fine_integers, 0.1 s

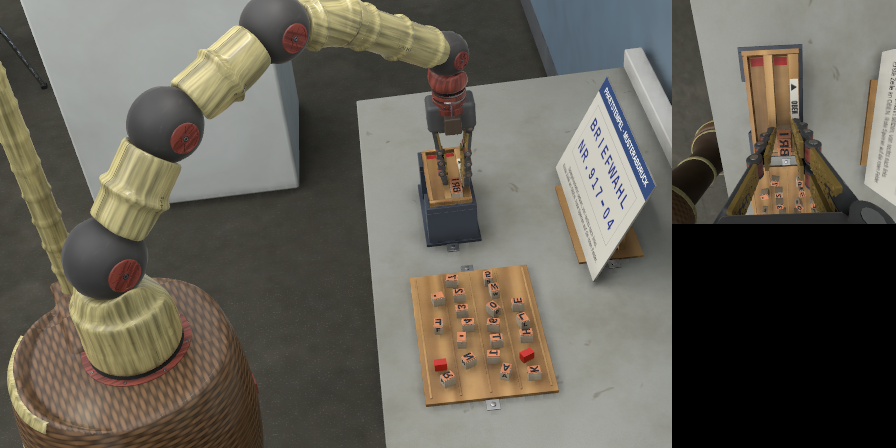R 738 202 126, 0 0 -100, 92 -39 0, 26. Camera 6 -1232 1385, 24 73 -64, 90 -41 -13
73841,20166,12563,26123,17382,-18,2609

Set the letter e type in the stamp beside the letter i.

73860,20196,13251,26117,17377,7,2609
